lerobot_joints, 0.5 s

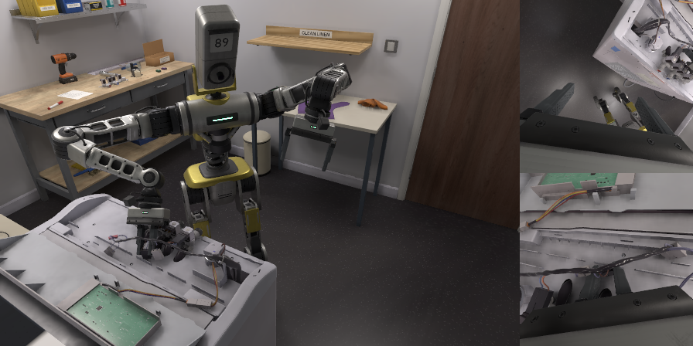R joints 107 72 -123 128 -141 71 -80, 460 -345 26, 62 -29 -73, -49 -87 -7, 23. L joints 125 32 -107 78 -53 84 -169, 503 127 238, 7 -28 -96, -53 -82 20, 110. Torso joints 468. Base. Camera 1273 -297 726, -80 30 -52, 36 93 -2
{"right_j1.pos": 107.3, "right_j2.pos": 71.7, "right_j3.pos": -123.2, "right_j4.pos": 127.5, "right_j5.pos": -141.0, "right_j6.pos": 71.4, "right_j7.pos": -79.9, "right_grip.pos": 21, "left_j1.pos": 124.8, "left_j2.pos": 32.3, "left_j3.pos": -107.4, "left_j4.pos": 77.6, "left_j5.pos": -53.3, "left_j6.pos": 84.5, "left_j7.pos": -168.6, "left_grip.pos": 100, "t1.pos": 467.7, "forward.pos": 0.0, "left.pos": 0.0, "turn_left.pos": 0.0}

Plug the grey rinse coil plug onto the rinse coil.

{"right_j1.pos": 107.3, "right_j2.pos": 71.6, "right_j3.pos": -123.2, "right_j4.pos": 127.6, "right_j5.pos": -141.1, "right_j6.pos": 71.5, "right_j7.pos": -79.8, "right_grip.pos": 15, "left_j1.pos": 124.8, "left_j2.pos": 32.3, "left_j3.pos": -107.4, "left_j4.pos": 77.6, "left_j5.pos": -53.3, "left_j6.pos": 84.5, "left_j7.pos": -168.6, "left_grip.pos": 100, "t1.pos": 467.7, "forward.pos": 0.0, "left.pos": 0.0, "turn_left.pos": 0.0}
